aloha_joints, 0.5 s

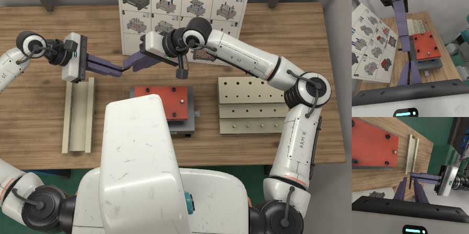R joints 87 20 -84 88 -71 55 -122, 464 125 238, -5 71 -71, -5 70 71, 24. L joints 80 66 -81 103 -57 63 -59, 457 174 203, 5 -71 -71, -100 -7 0, 6. Torso joints 382. Base. Camera 91 -22 1104, 25 1 -97, 5 -100 1
[1.389, 1.159, -1.409, 1.798, -0.993, 1.104, -1.024, 0.04, 1.523, 0.346, -1.462, 1.541, -1.232, 0.965, -2.128, 0.19, 0.382, 0.000, 0.000, 0.000]

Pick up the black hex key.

[1.389, 1.160, -1.409, 1.798, -0.992, 1.104, -1.025, 0.00, 1.506, 0.312, -1.479, 1.525, -1.262, 0.934, -2.121, 0.00, 0.382, 0.000, 0.000, 0.000]
